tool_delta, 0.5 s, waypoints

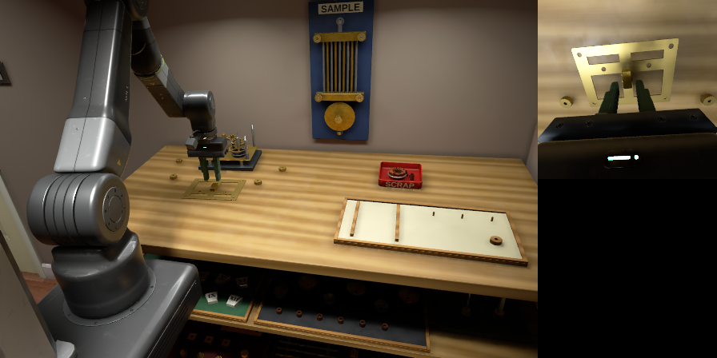R -216 547 1061, 0 100 0, -98 0 20, 26. Base. Camera 592, -4 47 88, 100 8 0

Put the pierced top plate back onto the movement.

R499500528500500500499
